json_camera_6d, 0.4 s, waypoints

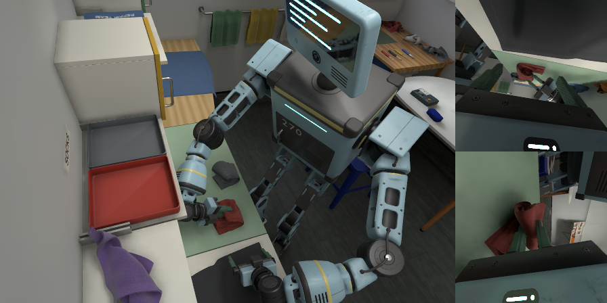R -2 240 1087, 76 14 63, 50 -75 -44, 20. L 67 362 938, -26 -12 96, -96 14 -25, 110. Base. Camera 1012, 10 -65 -75
{"right": {"position": [-0.002, 0.240, 1.087], "rotation": [-0.415, -0.648, 0.639, 0.498, -0.749, -0.437], "gripper": 0.020}, "left": {"position": [0.067, 0.362, 0.938], "rotation": [0.102, 0.983, 0.151, -0.960, 0.138, -0.246], "gripper": 0.110}, "base": [0.000, 0.000, 0.000]}

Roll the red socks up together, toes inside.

{"right": {"position": [-0.007, 0.239, 1.082], "rotation": [-0.367, -0.645, 0.671, 0.505, -0.743, -0.438], "gripper": 0.037}, "left": {"position": [0.067, 0.362, 0.938], "rotation": [0.103, 0.983, 0.151, -0.960, 0.138, -0.245], "gripper": 0.110}, "base": [0.000, 0.000, 0.000]}
